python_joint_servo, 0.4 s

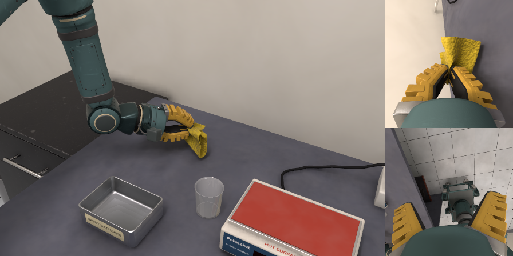R joints -35 42 -4 88 -16 62 41, 529 75 262, 0 0 -100, 0 -100 0, 87. L joints 100 39 10 115 -49 -64 -88, 170 716 68, 65 69 -32, -21 -24 -95, 1. Torso joints 108. Camera 530 104 537, -41 73 -56, 87 50 2
right.servo_j([-0.607, 0.736, -0.073, 1.536, -0.283, 1.076, 0.710])
right.gripper.move(0.087)
left.servo_j([1.746, 0.681, 0.168, 2.013, -0.849, -1.112, -1.535])
left.gripper.move(0.001)
torso.move(0.108)

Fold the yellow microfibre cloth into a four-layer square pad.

right.servo_j([-0.607, 0.739, -0.073, 1.535, -0.283, 1.074, 0.710])
left.servo_j([1.807, 0.748, 0.155, 2.033, -0.919, -1.220, -1.593])
torso.move(0.109)
